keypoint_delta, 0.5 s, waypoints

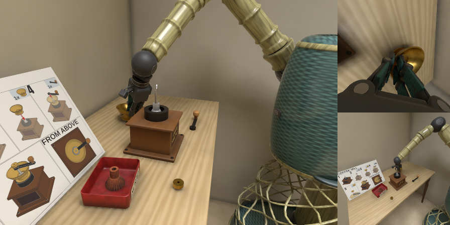R -133 331 791, -24 90 37, -49 -44 75, 9. Camera 388, 1 39 92, 100 -3 0

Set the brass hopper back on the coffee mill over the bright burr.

R570330423483497494487505477
